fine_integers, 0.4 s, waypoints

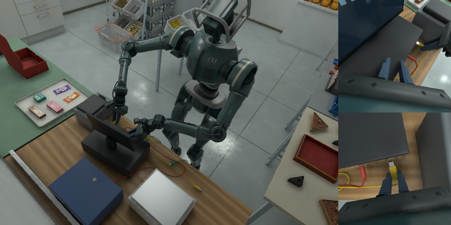R 522 -250 50, 33 8 -94, 26 -96 1, 16. L 544 -82 100, 45 -57 -69, -78 -63 0, 24. Base. Camera 973 499 1080, -54 -41 -74, -69 72 10
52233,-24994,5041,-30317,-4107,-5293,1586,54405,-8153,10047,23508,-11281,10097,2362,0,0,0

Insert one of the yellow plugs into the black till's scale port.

54251,-24438,4966,-30353,-4092,-5234,26,54317,-7898,8673,23742,-11314,9707,2363,-24,-7,-7
